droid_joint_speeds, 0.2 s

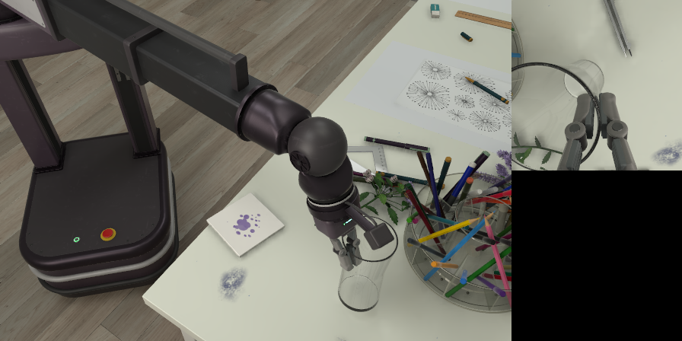R joints -38 216 200 0 -69 13, 814 590 157, 29 21 -93, 43 -90 -7, 4. Torso joints 580. Camera 1181 425 771, -68 7 -73, 16 99 -5

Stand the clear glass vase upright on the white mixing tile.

[0.00, -0.001, -0.001, 0.01, 0.00, 0.00, 1.00, 0.009]
